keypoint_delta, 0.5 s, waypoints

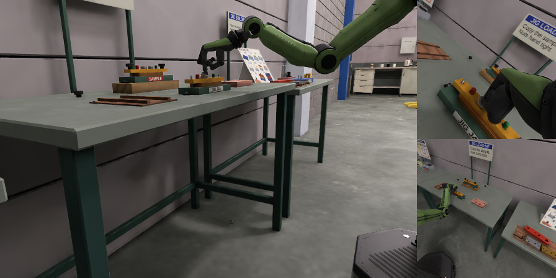R -13 14 1042, -34 94 6, -93 -34 16, 0, tips 21 44 80, 19 41 122, 6 43 75, -10 40 67. Base. Camera 944, -1 24 97, 100 2 0

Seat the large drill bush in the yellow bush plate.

R494494503500500501500500501t500500500i499503501m500500501r500500500 B500500500
